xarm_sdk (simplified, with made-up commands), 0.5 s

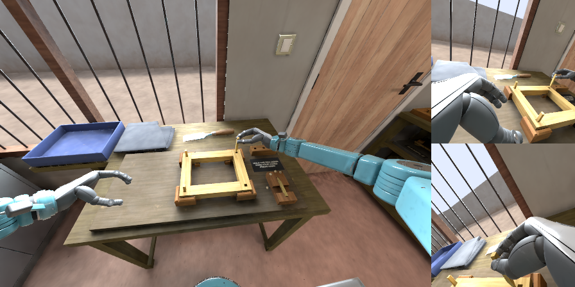R 611 -191 148, 6 96 -28, 100 -6 0, 4, tips 16 36 124, 21 56 125, 5 55 126. L 407 230 180, -4 -82 -58, -100 5 0, 56, tips 15 -11 124, 21 -82 126, 4 -82 126. Base. Head -9 43. Camera 148 -12 575, 72 -11 -68, -15 -99 0
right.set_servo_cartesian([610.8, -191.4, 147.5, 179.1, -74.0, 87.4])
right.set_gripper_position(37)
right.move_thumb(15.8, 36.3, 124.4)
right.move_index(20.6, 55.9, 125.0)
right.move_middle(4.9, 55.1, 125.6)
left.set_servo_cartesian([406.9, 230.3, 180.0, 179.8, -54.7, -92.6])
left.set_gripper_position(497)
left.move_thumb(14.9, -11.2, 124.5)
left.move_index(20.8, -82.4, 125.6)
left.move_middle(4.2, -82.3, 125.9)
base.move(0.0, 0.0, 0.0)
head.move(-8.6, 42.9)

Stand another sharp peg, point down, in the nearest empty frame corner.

right.set_servo_cartesian([611.9, -193.2, 135.4, 167.3, -71.5, 98.7])
right.set_gripper_position(0)
right.move_thumb(16.6, 57.5, 116.3)
right.move_index(20.0, 43.7, 120.1)
right.move_middle(4.9, 44.1, 119.6)
left.set_servo_cartesian([406.9, 230.4, 180.0, 179.8, -54.7, -92.6])
left.move_thumb(14.7, -11.3, 124.5)
left.move_index(20.8, -82.6, 125.6)
left.move_middle(3.7, -82.9, 125.8)
base.move(0.1, -0.1, 0.0)
